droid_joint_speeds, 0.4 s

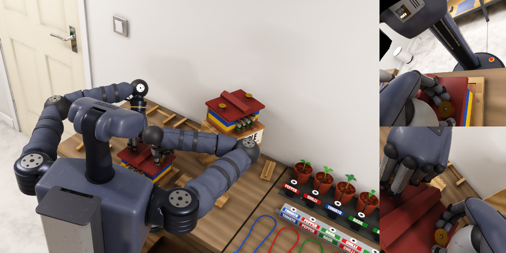R joints 92 29 -86 131 59 -102 100, 428 -50 108, 0 -1 -100, 100 -5 0, 27, tips 13 25 124, 23 67 124, 6 67 125, -10 41 57, -22 41 51. L joints 91 22 -86 76 126 -105 -103, 477 75 108, 0 0 -100, 96 29 0, 29, tips 16 -25 124, 24 -69 126, 6 -68 125, -10 -41 59, -22 -40 53. Torso joints 623. Base. Camera -672 -394 1153, 78 17 -61, 26 -96 7

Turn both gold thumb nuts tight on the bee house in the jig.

[-0.02, 0.21, 0.05, 0.07, -0.01, 0.38, -0.57, 0.69, 0.003, -0.002, 0.001, 0.000, 0.003, 0.001, 0.000, 0.003, 0.003, 0.000, 0.000, 0.012, 0.001, -0.005, 0.012, 0.03, 0.17, -0.03, 0.14, 0.08, 0.30, 0.40, 0.69, -0.003, 0.002, 0.000, 0.000, 0.000, 0.000, 0.000, -0.002, 0.000, 0.000, -0.002, 0.009, -0.002, 0.001, 0.003, -0.006, 0.000, 0.000, 0.000]
